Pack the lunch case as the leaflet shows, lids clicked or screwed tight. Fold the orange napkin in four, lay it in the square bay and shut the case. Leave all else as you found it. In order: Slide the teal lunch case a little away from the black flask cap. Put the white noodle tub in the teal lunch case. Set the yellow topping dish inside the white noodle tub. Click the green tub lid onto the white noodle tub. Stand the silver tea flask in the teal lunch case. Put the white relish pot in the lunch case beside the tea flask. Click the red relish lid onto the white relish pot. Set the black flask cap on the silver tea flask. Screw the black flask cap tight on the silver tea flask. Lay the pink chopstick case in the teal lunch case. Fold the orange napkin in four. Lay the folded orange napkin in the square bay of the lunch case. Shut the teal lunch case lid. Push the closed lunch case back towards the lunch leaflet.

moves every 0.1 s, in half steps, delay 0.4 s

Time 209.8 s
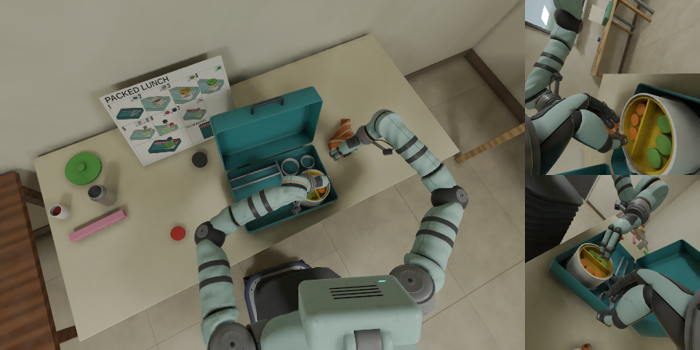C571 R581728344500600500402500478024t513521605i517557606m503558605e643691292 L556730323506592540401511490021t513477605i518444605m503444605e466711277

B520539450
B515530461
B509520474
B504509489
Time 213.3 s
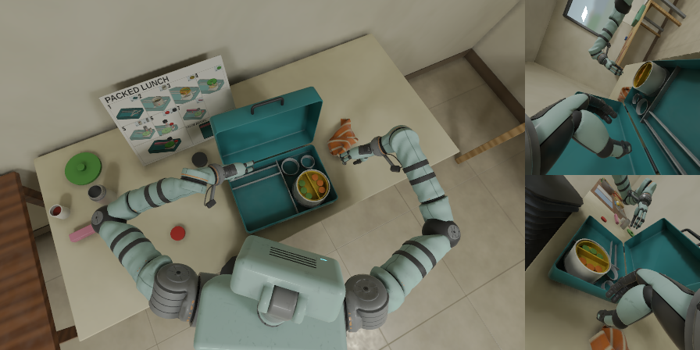C571 R588728340500600500400500507024t513521605i517557606m503558605e632691271 L489716326521591535410532469043t513489605i518433605m503433605e393706280

L409494505495476498500e477472429
L414496506494476500500e484490442
L411500505494474500500
L405502507494472500500
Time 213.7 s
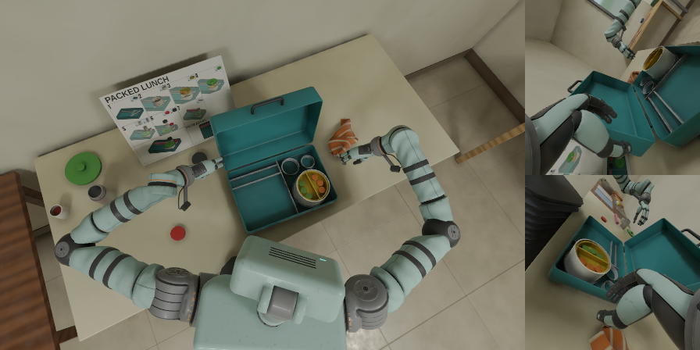C571 R588728339500600500400500507024t513521605i517557606m503558605e632691271 L466714327517592536419534452043t513489605i518433605m503433605e380696260

L399502507494472500500
L397504508491470499500
L395506509491468499500
L395508509492468501500
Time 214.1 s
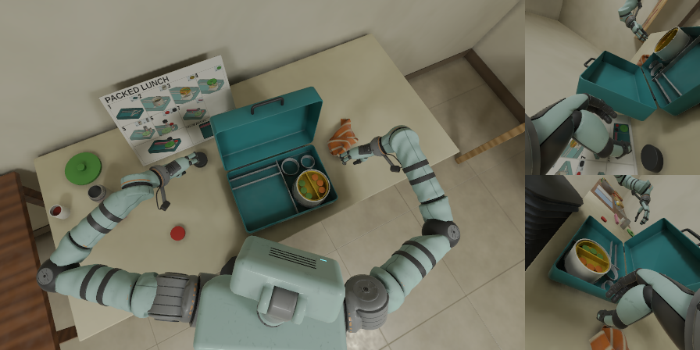C571 R588728340500600500400500507024t513521605i517557606m503558605e632691271 L444714329512593534432533434044t513489605i518433605m503432605e376694242

L396512511490468502500
L396514511489466500500
L396514511489466500500
L396516511489466500500
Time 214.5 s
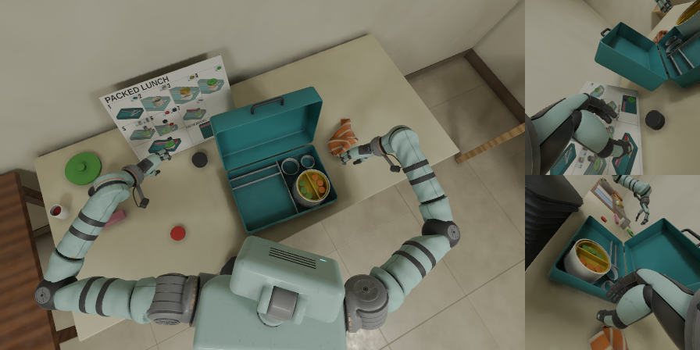C571 R588728340500600500400500507024t513521605i517557606m503558605e632691271 L424716331507595530446529421044t513489605i518433605m503432605e376696235

L397520513489466500500e499494509
L399522512491466499500
L399522512491466499500
L399524512488466498500
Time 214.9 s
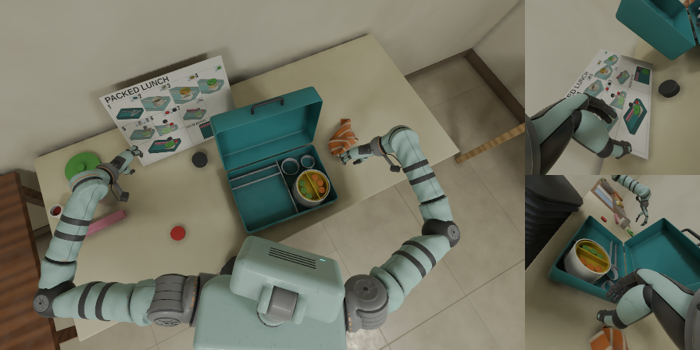C571 R588728340500600500400500507024t513521605i517557606m503558605e632691271 L401719333501597523468523408044t513489605i518433605m503432605e376696232

L399524512488466498500
L399526512490466498500
L401528511490466498500
L402530508491466499500
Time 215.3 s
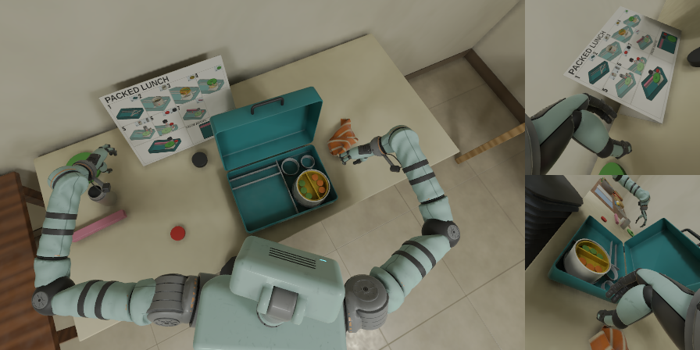C571 R588728340500600500400500507024t513521605i517557606m503558605e632691271 L378725336498599515492515401044t513489605i518433605m503432605e376695234

L406534509493466499500
L414536508493470499500
L445534503496480500500
L477528501
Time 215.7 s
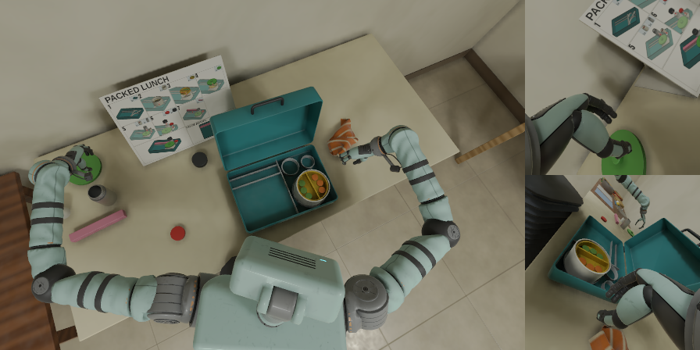C571 R588728340500600500400500507024t513521605i517557606m503558605e632691271 L356732339499600506517506402044t513489605i518433605m503432605e376692242

L490518498499496503500
L497508497
hold
L501498497
